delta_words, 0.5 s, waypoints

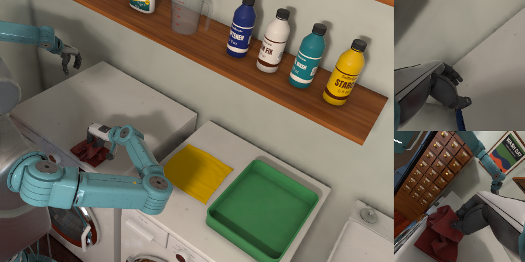R -252 1067 1048, -35 91 23, -75 -41 51, 1, tips 14 35 124, 22 51 126, 4 51 128. L -408 1005 1422, 1 100 0, -47 0 -88, 46, tips 15 -17 125, 21 -77 125, 4 -78 125. Base. Camera 1982, 9 67 74, 99 -14 0

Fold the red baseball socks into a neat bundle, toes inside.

R right 15 down 10 near 10 tipaway 2 ccw 1 tipleft 2 open 44t500477501i499528500m499526498 L right 0 open 1t500500500i500500500m500500500 B500500500
